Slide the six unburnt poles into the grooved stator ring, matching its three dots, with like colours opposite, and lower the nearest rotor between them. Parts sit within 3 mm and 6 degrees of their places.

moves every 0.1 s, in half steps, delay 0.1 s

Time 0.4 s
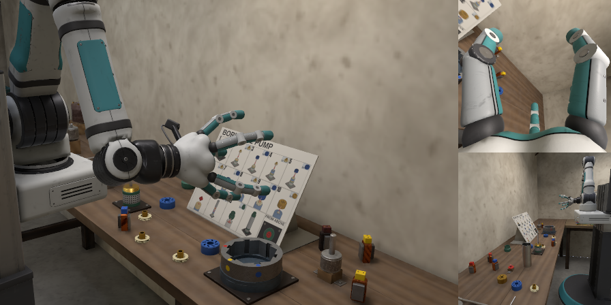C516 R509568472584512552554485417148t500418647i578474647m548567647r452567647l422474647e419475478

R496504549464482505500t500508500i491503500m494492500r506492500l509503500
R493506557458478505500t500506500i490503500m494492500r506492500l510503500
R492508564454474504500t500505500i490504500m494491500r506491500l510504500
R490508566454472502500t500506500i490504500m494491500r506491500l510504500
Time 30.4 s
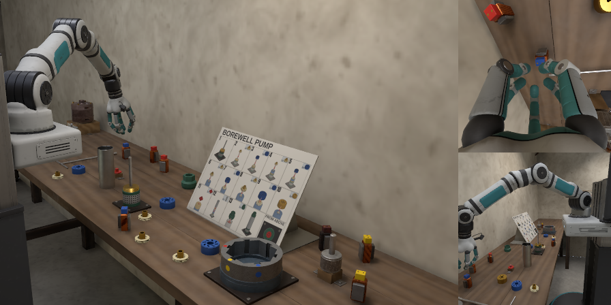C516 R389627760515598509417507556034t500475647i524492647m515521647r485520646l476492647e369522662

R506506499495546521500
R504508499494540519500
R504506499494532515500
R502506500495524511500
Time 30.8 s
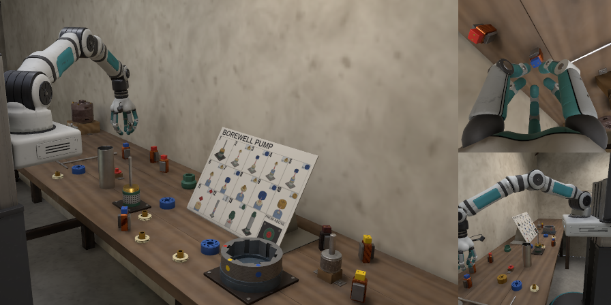C516 R389628760503600502437501578034t500475647i524492647m515521647r485520646l476492647e373530665

R502504500497518508500
R502502498499510504500
hold
hold
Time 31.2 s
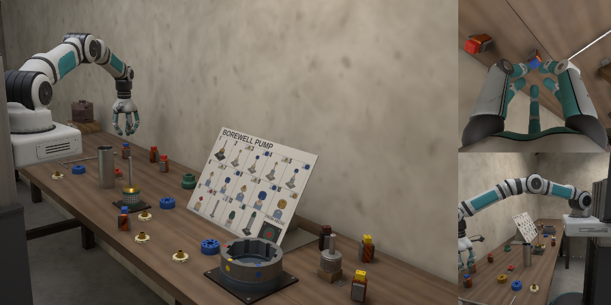C516 R389629761500600500444500583034t500475647i524492647m515521647r485520646l476492647e374533666

R499500496500500500500
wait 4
R500516498500498500500
R500534498500496500500
R499550496
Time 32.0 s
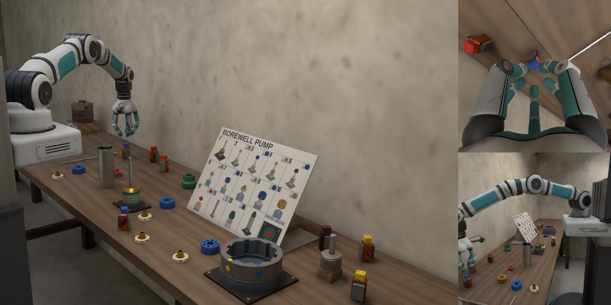C516 R389632761500600500443500582034t500475647i524492647m515521647r485520646l476492647e374535666

R500552498t500503500i498501500m499498500r501500501l502501500
R500548498t500506500i495502500m497495500r503497501l505502500
R500536498t500506500i495502500r505494500
R499518496t500506500i495502500m497495500r503495500l506501500
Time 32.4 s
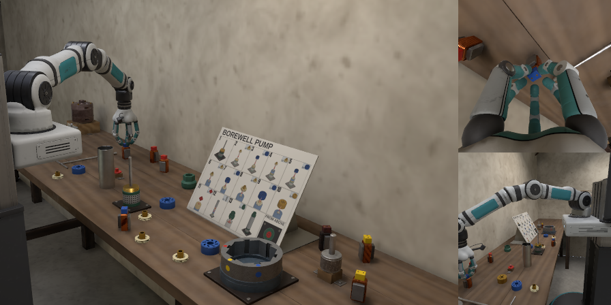C516 R389642761500600500442500582026t500480647i520493647m513517647r487518647l480494647e374541668

Rt500505500i495502500m496495500r504495500l506501500
R500500498t500502499m498497499r502498499l503501499
Rt500504498i494501497m497496497r503496497l505502497
Rt500507496i490502494m495493495r505492495l510503494
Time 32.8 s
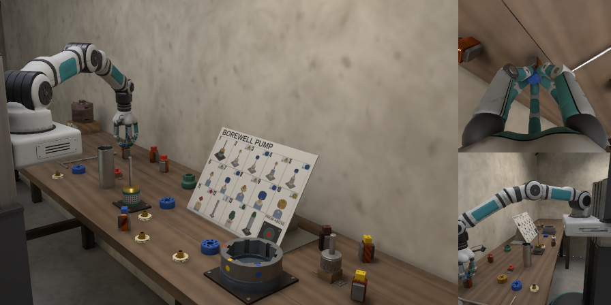C516 R389642760500600500442500582018t500483647i517495647m510514647r490514647l483495647e374541668

R502498498i492502495m497494496r504494496l508502495
R502486498r503494497
R500470498
R500456498t500506496i491502495m497494496r503493496l509502495
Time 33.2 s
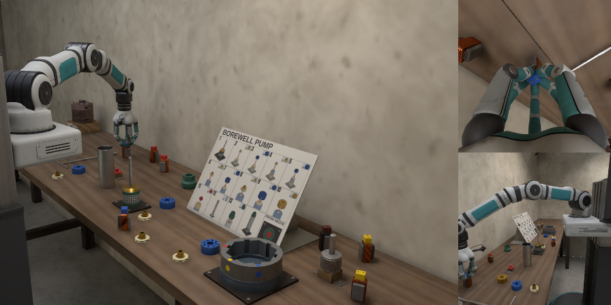C516 R389640761500600500442500582017t500484647i517495646m509514646r491514646l483495646e374539667

R499452496t500507496i490502494m497492496r503492495l510502495
R502466498t500508496i489503494r504491495l511502495
R500486498t500508496m497492496
Rl511503494
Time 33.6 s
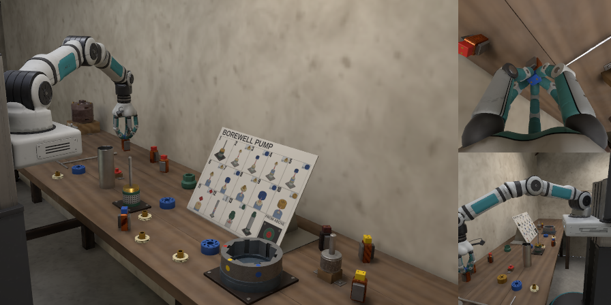C516 R389633761500600500442500582016t500484646i517495646m509513645r491513645l484495646e374535666

Rr503492496
R501494496
R508474485504498499500
R514450472510500497500
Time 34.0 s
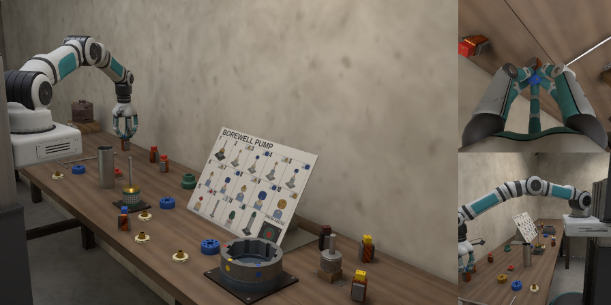C516 R390632760500600501442499581016t500484646i517495646m509513645r491513645l484495646e374532665

R521436459516502496500
R524440451520502495500
R529444442524502495500t500509495i488502494m498492496l511502494
R532448433527502492500
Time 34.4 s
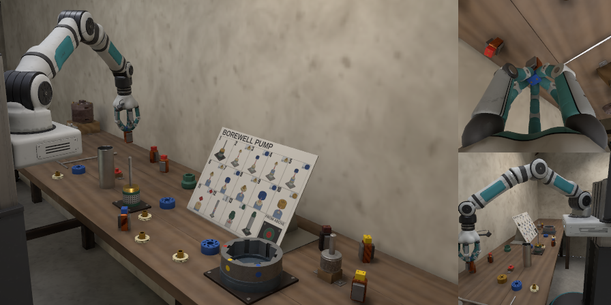C516 R395619750503599515443490581016t500484646i517495646m509513645r491513645l484495646e375508654

R537452425529502492500
R541452412531504490500
R553452396531506488500
R558456386526506486500
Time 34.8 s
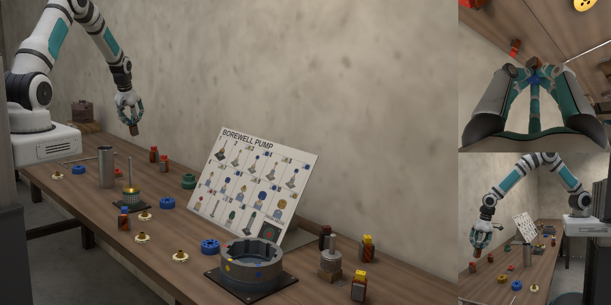C516 R404609733511592537444475579016t500484646i517495646m509513645r491513646l484495646e375487634

R561464381519508488500
R563472381511510491500i488503493m499492496r502492496
R565476381503510492500
R565482381499510492500
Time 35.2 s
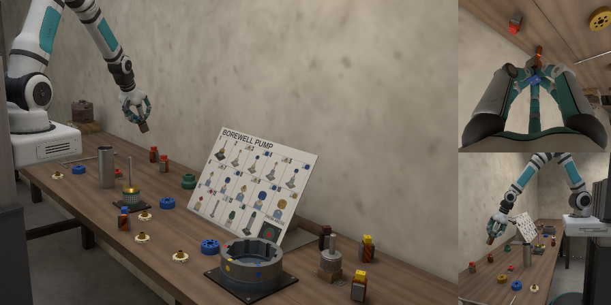C516 R418602709521587545447472580016t500484646i517495646m509513645r491513646l484495646e374476614

R565486381495510493500
R567488380493510493500
R567492378491510493500
R567496378491510491500
